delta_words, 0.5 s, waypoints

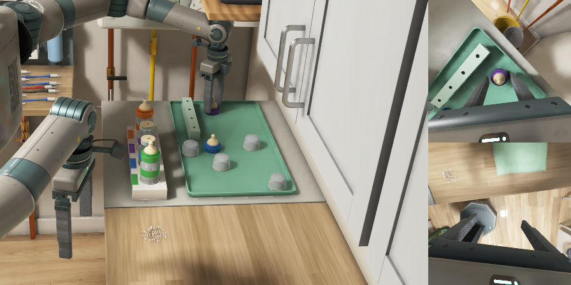R -212 869 1096, 0 100 0, -12 0 -99, 128. L 75 1021 1985, 0 100 -1, 48 0 88, 62. Base. Camera 1052, 4 51 86, 100 -8 0

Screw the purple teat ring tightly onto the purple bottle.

R near 1 tipaway 0 L down 14 tipaway 0 B500500499
